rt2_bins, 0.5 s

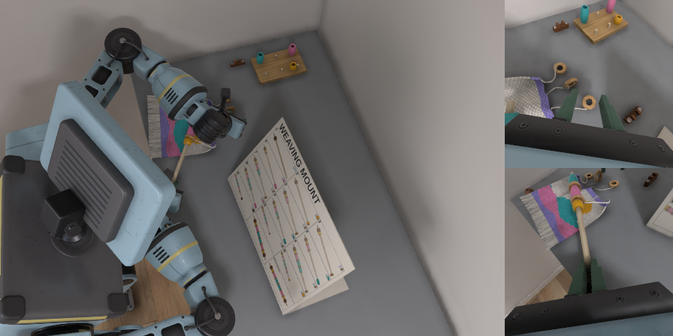R 339 223 36, 32 63 -71, 89 -45 0, 10. L 552 399 54, 42 51 -75, 76 -64 -1, 40. Base. Camera 407 -418 1440, 11 42 -90, 98 -18 3

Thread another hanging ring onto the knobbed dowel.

0 128 128 128 128 128 128 255 133 127 104 128 128 128 163 128 128 128
